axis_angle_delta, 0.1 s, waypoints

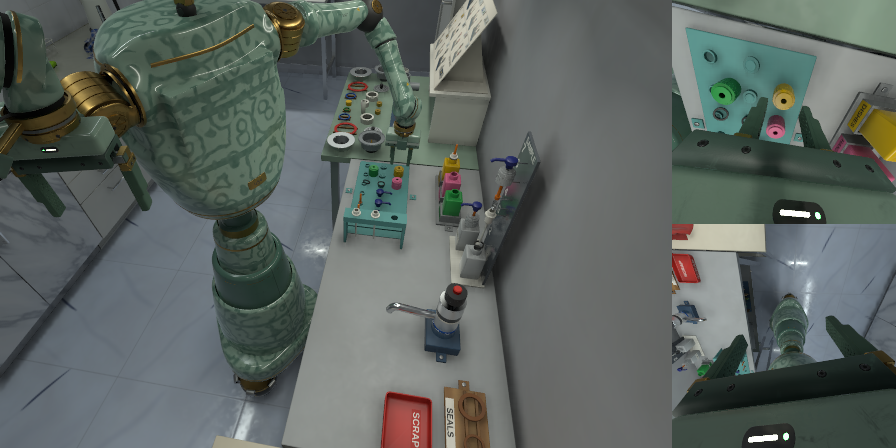R 279 -361 522, 0 0 -100, -72 -69 -1, 110. L 264 525 64, 1 0 -100, 89 45 1, 45. Base. Camera 782 -453 880, -44 53 -72, 78 63 -1

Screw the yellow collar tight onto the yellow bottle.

right position: 0.0 0.0 0.0
left position: -0.4 -0.1 -0.7; rotation: 0.03 0.01 1.00 3.0
base: 0.0 0.1 0.0
